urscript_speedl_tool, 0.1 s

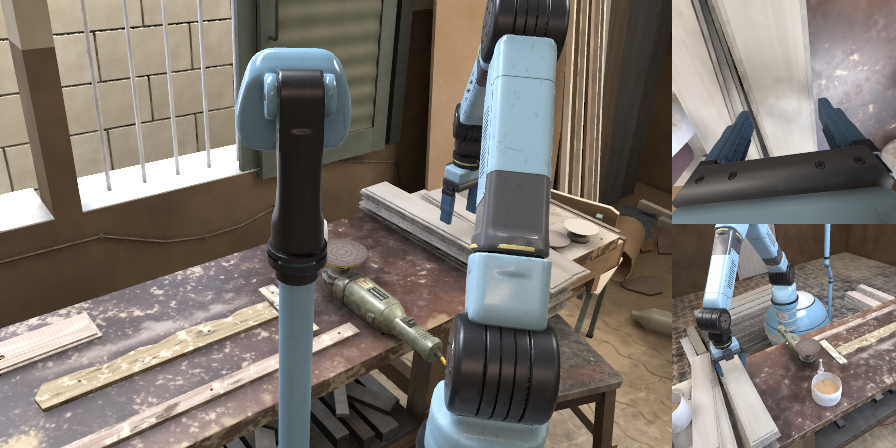R 322 679 1315, 0 100 0, -77 0 -64, 83. Camera 804, 2 48 88, 100 -4 0

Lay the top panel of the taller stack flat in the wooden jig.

speedl(in_tool([-0.003, -0.007, 0.081, 0.00, 0.00, 0.00]), a=5)
rq_move(30)
